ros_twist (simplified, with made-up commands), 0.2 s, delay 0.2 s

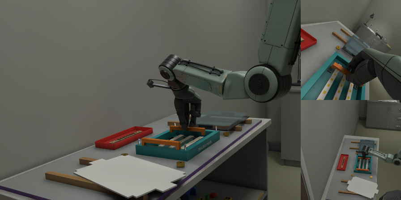R 424 -370 78, 0 0 -100, -35 -94 0, 8, tips 19 43 149, 31 70 150, 8 71 150, -14 51 68. Base. Camera 271 879 370, 22 -96 -15, -97 -22 -6

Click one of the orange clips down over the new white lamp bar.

twist: {linear: {x: -0.001, y: -0.002, z: 0.000}, angular: {x: 0.00, y: 0.00, z: 0.00}}
gripper: {position: 0.000}
thumb: {thumb_x: 0.000, thumb_y: 0.000, thumb_z: 0.000}
index: {index_x: 0.000, index_y: 0.000, index_z: 0.000}
middle: {middle_x: 0.000, middle_y: 0.000, middle_z: 0.000}
ring: {ring_x: 0.000, ring_y: 0.000, ring_z: 0.000}
cmd_vel: {linear: {x: 0.000, y: 0.000}, angular: {z: 0.00}}
